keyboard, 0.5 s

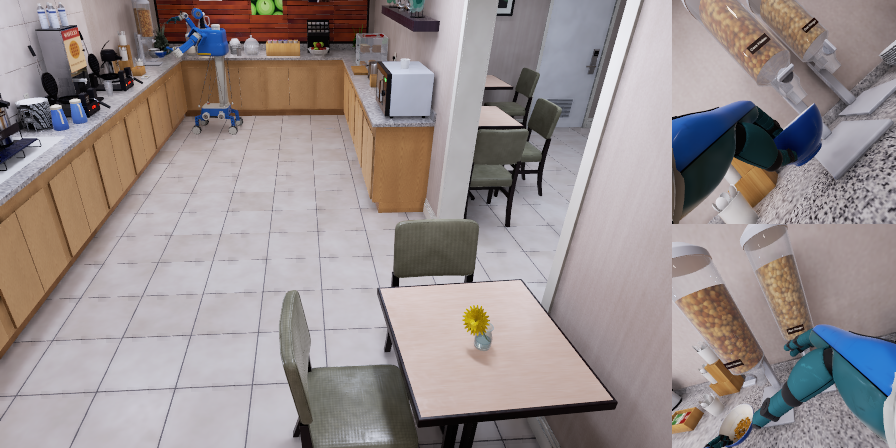R -2138 661 6528, -22 46 -86, -97 -1 25, 96, tips 15 -12 123, 21 106 124, 4 106 125. L -2155 990 6184, -68 72 9, 72 69 -11, 0, tips 15 -38 124, 20 -52 125, 4 -54 125. Base. Camera 2000, 0 49 87, 100 -1 0

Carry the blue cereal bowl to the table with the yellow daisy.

R> r1 s3 L> s2 B -82 92 12.3
